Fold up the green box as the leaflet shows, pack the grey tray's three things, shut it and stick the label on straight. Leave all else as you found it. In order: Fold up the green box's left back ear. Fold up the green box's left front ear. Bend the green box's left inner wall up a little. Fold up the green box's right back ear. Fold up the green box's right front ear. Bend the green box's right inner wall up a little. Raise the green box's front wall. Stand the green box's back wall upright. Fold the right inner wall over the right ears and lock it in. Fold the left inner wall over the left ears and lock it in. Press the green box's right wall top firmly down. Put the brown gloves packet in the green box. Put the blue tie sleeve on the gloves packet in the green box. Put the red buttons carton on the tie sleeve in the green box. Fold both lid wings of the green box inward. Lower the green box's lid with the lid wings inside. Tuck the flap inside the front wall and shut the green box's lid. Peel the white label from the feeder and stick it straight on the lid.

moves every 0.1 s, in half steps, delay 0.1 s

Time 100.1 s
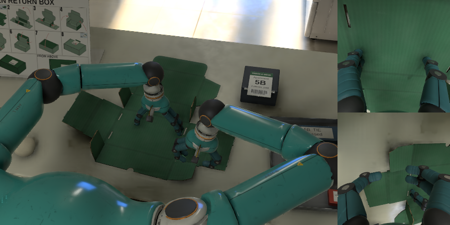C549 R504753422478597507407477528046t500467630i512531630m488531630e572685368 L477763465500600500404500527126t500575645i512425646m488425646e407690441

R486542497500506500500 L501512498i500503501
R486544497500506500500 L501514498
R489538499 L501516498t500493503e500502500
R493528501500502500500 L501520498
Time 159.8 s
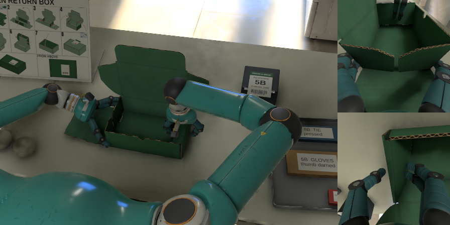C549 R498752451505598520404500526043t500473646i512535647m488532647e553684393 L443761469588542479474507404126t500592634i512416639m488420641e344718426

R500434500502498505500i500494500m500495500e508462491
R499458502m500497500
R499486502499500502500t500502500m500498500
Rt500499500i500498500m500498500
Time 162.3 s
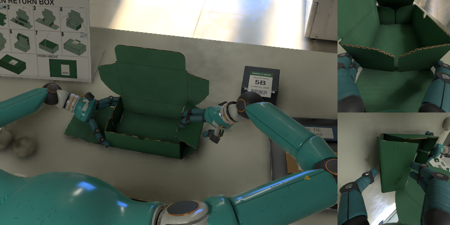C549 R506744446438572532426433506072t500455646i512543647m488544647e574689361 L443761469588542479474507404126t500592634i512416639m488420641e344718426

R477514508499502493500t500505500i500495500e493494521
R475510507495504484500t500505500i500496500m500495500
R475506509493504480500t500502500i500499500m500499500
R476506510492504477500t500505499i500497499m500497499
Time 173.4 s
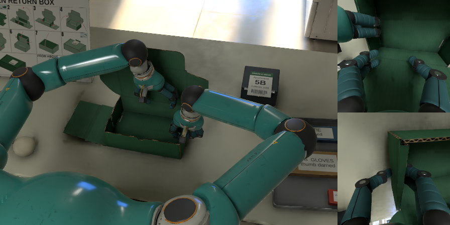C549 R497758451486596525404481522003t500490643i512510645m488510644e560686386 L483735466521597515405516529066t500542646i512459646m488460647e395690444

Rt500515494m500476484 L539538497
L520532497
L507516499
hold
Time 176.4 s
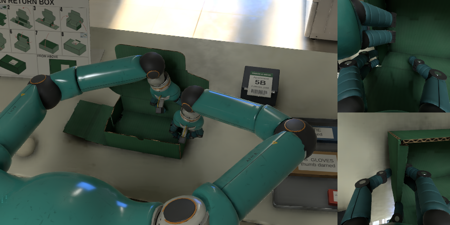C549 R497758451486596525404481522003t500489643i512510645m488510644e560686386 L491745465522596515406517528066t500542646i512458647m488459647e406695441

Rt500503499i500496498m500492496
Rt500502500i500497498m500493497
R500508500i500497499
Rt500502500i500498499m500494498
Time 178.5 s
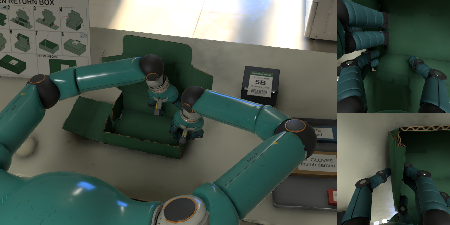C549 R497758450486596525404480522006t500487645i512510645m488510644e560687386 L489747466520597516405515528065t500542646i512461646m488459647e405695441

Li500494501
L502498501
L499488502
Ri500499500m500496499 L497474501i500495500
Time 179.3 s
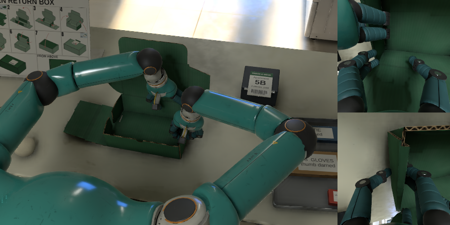C549 R497758451486596525404480522006t500488645i512511646m488510644e560687386 L488741466520597516405515528067t500542646i512456647m488460647e404692442

R502506501502500505500 L510500499500500496500t500495500i500505500m500505500
R502504501500498504500 L509500496t500495500i500505500m500505500
R502506501500498504500 L509500496497502496500t500495500i500505500m500505500
R502506501502500505500 L510500499497502496500t500495500i500505500m500505500
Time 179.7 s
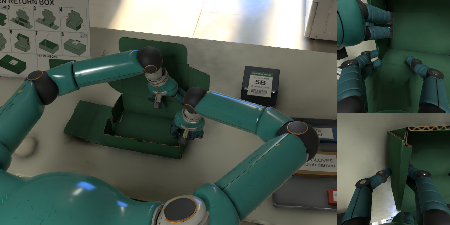C549 R497758451483595526405477521006t500488645i512511646m488511644e561687385 L490740465522596516406517528055t500536646i512462647m488466647e404692442

R502504501502500505500 L510500499498500495500t500495500i500505500m500505500
R502504501500498504500 L511500497t500495500i500506500m500505500
R502506501500498504500 L510500499499502497500t500495500i500506500m500505500
R502506501502500505500 L510500499499502497500t500495500i500506500m500505500
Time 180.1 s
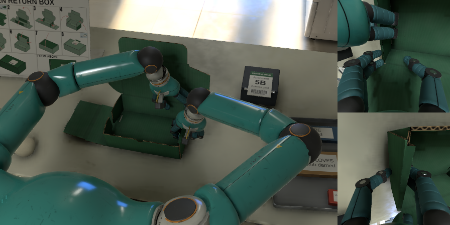C549 R497758451479594526405474520006t500488645i512511646m488511645e562687384 L493740465525596514406521529044t500530646i512467647m488471647e405693442

L511500497498500495500t500495500i500506500m500505500
L511500497498500495500t500495500i500506500m500505500
L510498499t500495500i500506500m500505500
L510498499499502497500t500495500i500506500m500505500
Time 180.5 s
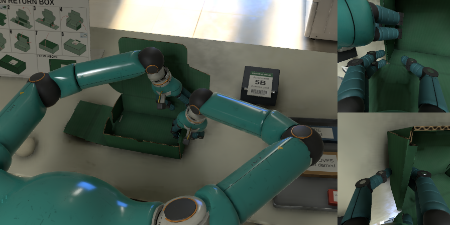C549 R498758451477594527406472519006t500488645i512511646m488511645e563688383 L495740464529595513407524529032t500524646i512474647m488477647e405694441

L511498497498502495500t500495500i500506500m500505500
L508500498t500495500i500506500m500505500
L510500499499500497500t500495500i500506500m500505500
L510500499500500496500t500495500i500506500m500505500
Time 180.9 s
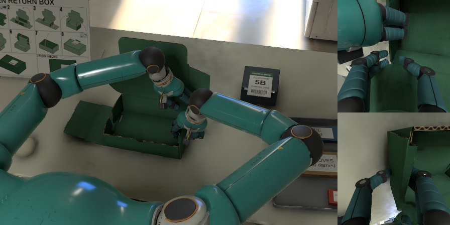C549 R498758451477594527406472519006t500488645i512511646m488511645e563688383 L497739463531594512408527530019t500518646i512481647m488482647e406694441

L510500499498502495500t500495500i500506500m500505500
L510500499t500495500i500506499m500505500
L511500497499500497500t500495500i500506499m500505500
L511498497500500496500t500495500i500506500m500505500
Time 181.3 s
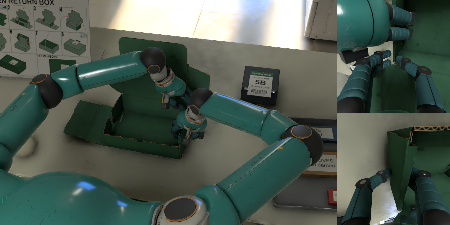C549 R498758451477594527406472519006t500488644i512511646m488511645e563688383 L499739463534593511409529530007t500512646i512488647m488488647e407695441

L505500498t500495500i500505500m500505500
Lt500496500i500505500m500505500
L500502500498500499500t500496499i500503499m500503499
Lt500488494i500509496m500510496
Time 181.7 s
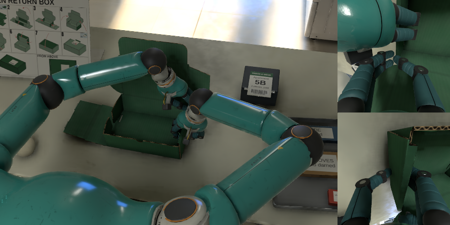C549 R498758451477594527406472519006t500488644i512511646m488511645e563688383 L501739463536593511410531530000t500507646i512494647m488493647e407695441

Lt500479488i500516492m500516492
L502506501t500478487i500518491m500518491
L502514501t500486492i500512494m500511494
L500518500t500494497i500505498m500505498
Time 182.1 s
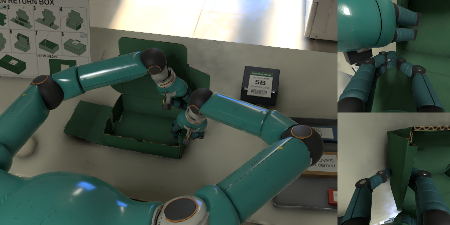C549 R498758451477594527406472519006t500488644i512511646m488511645e563688383 L501739463536593511410532530000t500501643i512497645m488497645e407696441

L500518500t500501500i500499500m500499500
L500518500t500502500i500499500
L500518500
L500520500
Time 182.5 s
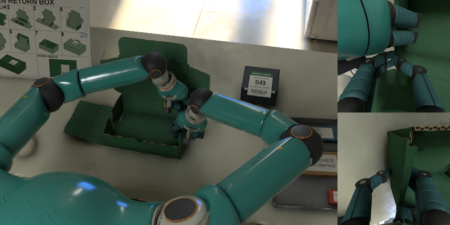C549 R498758451477594527406472519006t500488645i512511646m488511645e563688383 L501743462536592511410532530000t500502643i512495646m488495646e407698440

L500524500t500493496i500508496m500508496
L499524502t500485491i500515492m500515492
Lt500481488i500519490m500519490
Lt500486492i500516492m500516492
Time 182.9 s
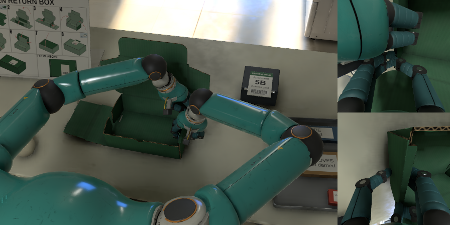C549 R498758451477594527406472519006t500488644i512511646m488511645e563688383 L501744462537592511410532530000t500499641i512496645m488496645e407699440

Lt500490495i500513495m500512495
Lt500494497i500510496m500509496
Lt500497499i500507498m500506498
L495512502t500499500i500505498m500505498
L495506502t500504502i500502499m500501499
L495498502t500512503i500494500m500494500
L496488503t500518504i500490501m500489501
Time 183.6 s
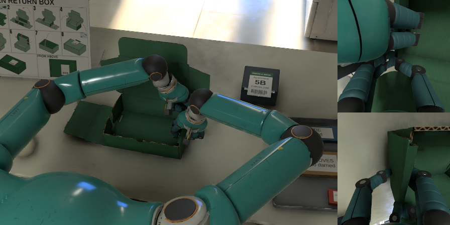C549 R497758451477594527406472519006t500488644i512511646m488511645e563688383 L502744462537592511410532530000t500499641i512495646m488495646e407698440

L496484503t500518504i500490501m500489501
R500504500 L491490504t500515504
L487496507499502497500
L484500507t500502500i500498500
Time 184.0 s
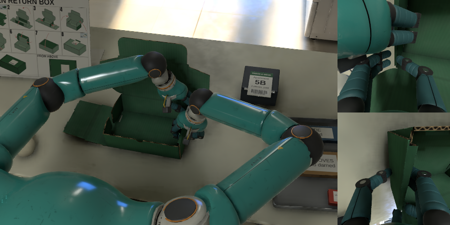C549 R497758451477594527406472519006t500488644i512511646m488511645e563688383 L500742463536593511410532530013t500516645i512485646m488485647e407697441

L483502506499500497500e475500507
L486506504499500497500e479504504
L491510504499500497500e487506502
L495514502
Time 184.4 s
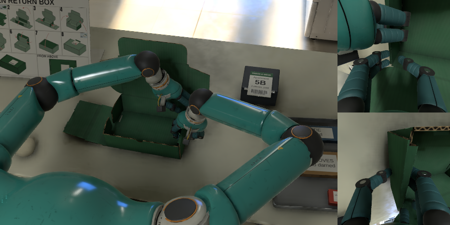C549 R497758451477594527406472519006t500488645i512511646m488511645e563688383 L497742464538592510411534531017t500518645i512484647m488484647e402698442

L498516499
L500518500
L499522502
L499524502i500503500
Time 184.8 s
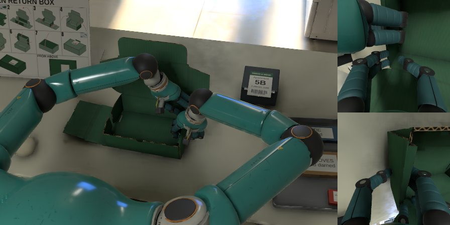C549 R497758451477594527406472519006t500488645i512511646m488511645e563688383 L497745464540591510412535531018t500518645i512481647m488484647e401699442

L497528501
L497528501i500504501
hold
Li500505501
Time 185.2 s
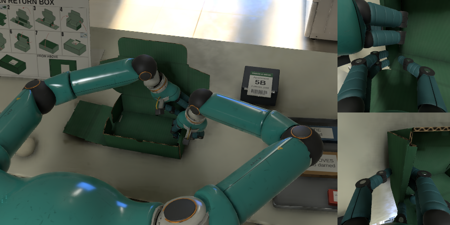C549 R497758451477594527406472519006t500488645i512511646m488511645e563688383 L497745464541591510412537531018t500517645i512481646m488484647e400700441

hold
Li500506502
hold
L497526501t500505500i500501502m500495500
L497516501t500514500i500490502m500486500
L497506501t500521500i500479501m500479500
L500494500i500477501
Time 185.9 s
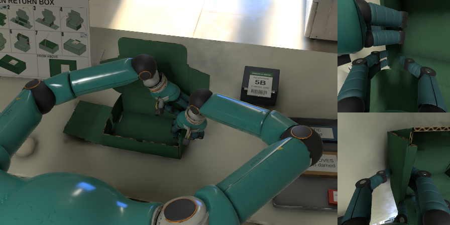C549 R497758451477594527406472519006t500488645i512511646m488511645e563688383 L496745464541591509412536530025t500522645i512480647m488479647e400700442

L502480501502500501500t500510500i500480499
L499484502500502496500i500494499
L495500504499502490500i500501499
L493508505495502488500i500504499
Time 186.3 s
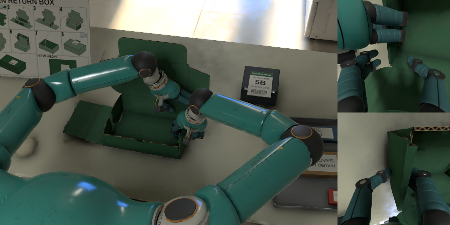C549 R497758451477594527406472519006t500488645i512511646m488511645e563688383 L496742464541591509412536531061t500539645i512458647m488463647e400699442

L493508505495504488500i500503500
L495506502496504486500i500502500
L494506503496502486500
L493508505496502486500
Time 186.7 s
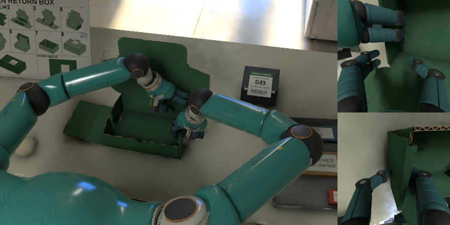C549 R497758451477594527406472519006t500488645i512511646m488511645e563688383 L495744465550587506417545532060t500539645i512462647m488462647e395703442

L495508504496504486500
L494508503496502486500
L494506503498502487500
L494506503498504487500
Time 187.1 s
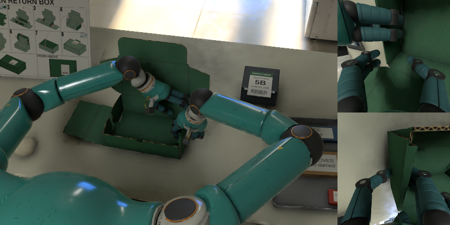C549 R497758451477594527406472519006t500488645i512511646m488511645e563688383 L494745465558581502423555532060t500539645i512462647m488462647e389708441

L495508504495502488500
hold
L499502502
hold
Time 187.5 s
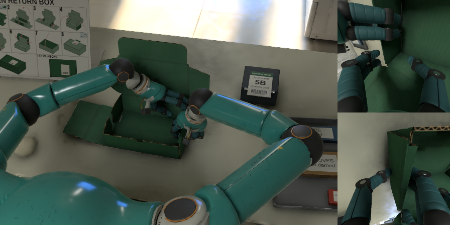C549 R497758451477594527406472519006t500488645i512511646m488511645e563688383 L493746466564577500427561532059t500539645i512462647m488462647e386711440

hold
L500510500
L500520500
L498522499
L495520502
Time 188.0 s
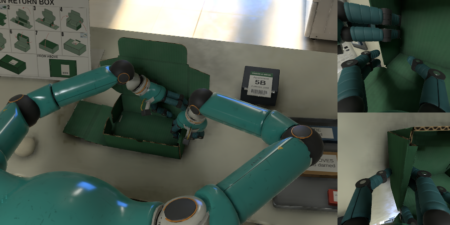C549 R497758451477594527406472519006t500488645i512511646m488511645e563688383 L493748466564577500427561532059t500539645i512462647m488462647e386712440

L495520502
L495522502500500500500
Li500506500
L497516501i500508500
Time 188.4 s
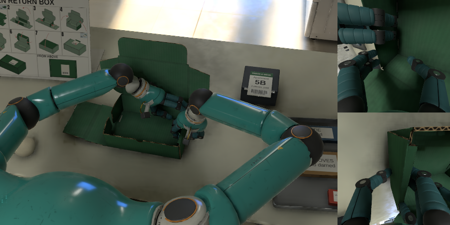C549 R497758451477594527406472519006t500488645i512511646m488511645e563688383 L492750466566576500428562532063t500539645i512456646m488461647e385714439

Li500510500m500502500
Li500511500m500503500
Li500512500
Li500514500
Rt500505498i500495498m500491496 Li500515500m500504500
Rt500515493i500488495m500484493 L497518501i500516500
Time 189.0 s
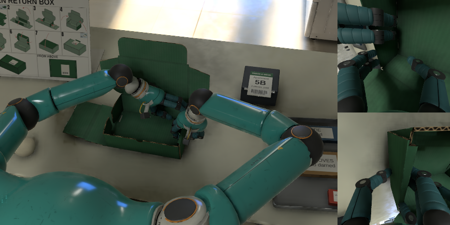C549 R497758451477594527406472519006t500488645i512511646m488511645e563688383 L492751466566575499429563532063t500539645i512456646m488461647e385714439

Rt500524487i500480491m500477488 L496520500i500516500
Rt500525486i500480490m500476487 L495522502i500517500
L495524502i500518500m500504500
Li500520499
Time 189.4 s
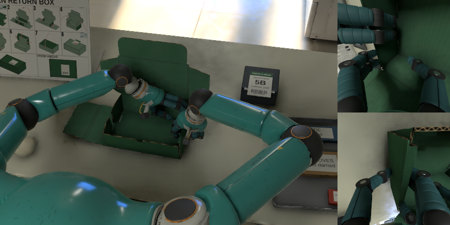C549 R497759451477594527406472519004t500489644i512510646m488510644e563688383 L492751466567575499429563532063t500539645i512457646m488461647e384715439

Rt500524487m500476487 Li500521499
Li500522498
Li500523498
Li500524498
Li500524498m500505499
L495522502i500525497
L497516501i500526497
L498510499i500526497
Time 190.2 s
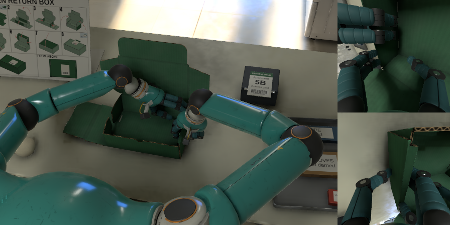C549 R497759451477594527406472519003t500490644i512510646m488510644e562688383 L492750466567574499430564532061t500539645i512458647m488463646e384715439

L498504499i500525497m500502500e504486505
Rt500518491i500485493m500481490 L499502502i500524496m500499500
Rt500506497i500495498m500493497 L496504503m500497501
Rt500499500i500501500m500501500 Li500519496
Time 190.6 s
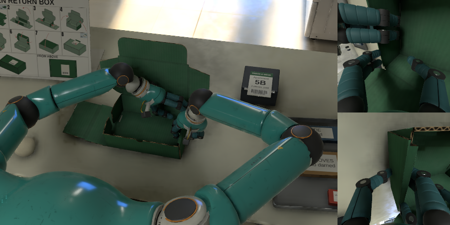C549 R497759451477594527406472519003t500490644i512510646m488510644e562688383 L493749466566575499429563532056t500539645i512466647m488466646e385713439

Rt500498500i500501500m500501500 Li500516496
Li500514497m500499500
Li500513497m500499500
Li500512497
Li500511497
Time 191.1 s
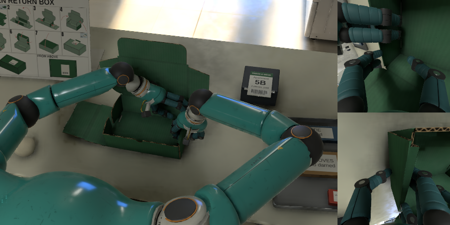C549 R497759450477594527406472519008t500487644i512513646m488513645e562688383 L493749466566575499429562532057t500539645i512468646m488463647e385712439

L496510503i500510498
Ri500499499 Li500509498
Li500509498
Rt500501500m500498499 Li500508499
Li500507499
L496508503i500506499
Ri500498499 L497504501i500505499
L499500502
L502496501i500504500
Rt500498500i500500499m500500499 L502494501i500503500
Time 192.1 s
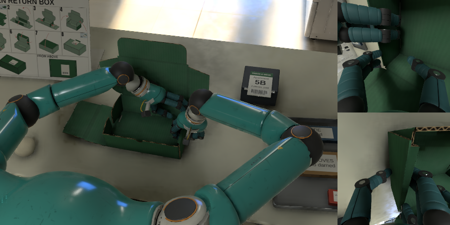C549 R497759451477594527406472519008t500488644i512512646m488513645e563688383 L493748466565576499428562532057t500539645i512467646m488463647e385712440

Ri500501500 Li500501501
L500498500i500498501
Li500495501
Rt500499500 Li500494500
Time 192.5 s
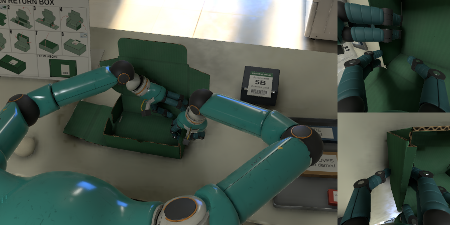C549 R497759451477594527406472519011t500486644i512514646m488514644e563688383 L493748466565576500428561532056t500539645i512468647m488463647e386712440

Rm500499500
hold
Rt500500499
Rm500499500
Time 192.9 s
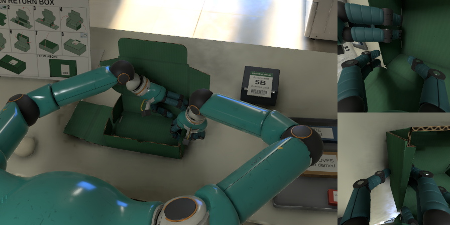C549 R497759451477594527406472519012t500485644i512514646m488514644e563688383 L493748466565576500428561532059t500539645i512463646m488463647e386711440

Rt500501499
hold
hold
Rt500502500
hold
hold
Rt500502500
Ri500499500
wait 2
R500502500t500501500i500498500m500501501
Rt500505499i500495499m500497500
Rt500509497i500492497m500494499
Rt500507497i500493497m500495498
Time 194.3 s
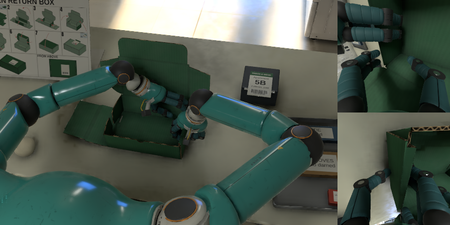C549 R498759451477594527406472519011t500486644i512514646m488515645e563688383 L493748466565576500428561532059t500539645i512463646m488463647e386711440

Rt500505498i500495498m500497499
Rt500502500i500498500m500499500
Rt500500501i500499500m500501501
Rt500500501i500500501
Rt500499501m500501501
Rt500499500m500502500 L500504500
